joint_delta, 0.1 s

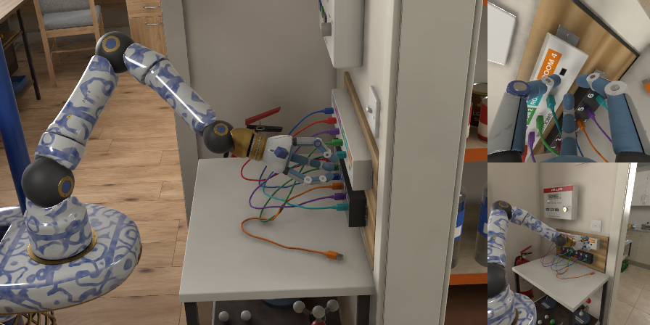R joints -63 47 -73 120 164 34 57, 684 21 1068, 95 -11 -29, -29 4 -96, 27, tips 0 -22 147, 18 11 146, -18 11 146. Torso joints 513. Base. Camera 553 -1216 1763, -4 88 -48, 100 1 -6

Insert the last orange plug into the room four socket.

R453509447547455511553499t500501500i500500500m500501500 T501 B500500500
